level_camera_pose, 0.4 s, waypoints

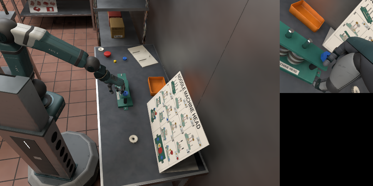R -74 773 711, 1 100 0, 100 -1 2, 22, tips 15 19 124, 16 69 125, 6 43 74. Base. Camera 883, 5 73 68, 100 -7 0
R481693428501600500600499502022t500500500i500500500m500500500 B500500500

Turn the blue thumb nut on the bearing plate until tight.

R484693433500600500600500506025i500507501
